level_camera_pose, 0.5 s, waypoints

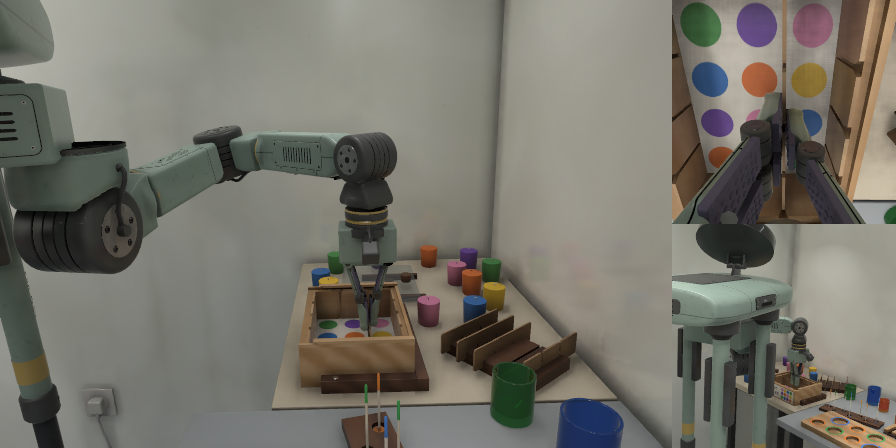R 39 329 664, 0 100 0, 100 0 0, 2. Base. Camera 386, -1 26 97, 100 4 0
R510582416500600500600500500002 B500500500

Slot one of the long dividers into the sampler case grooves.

R510585416500600500600500500000
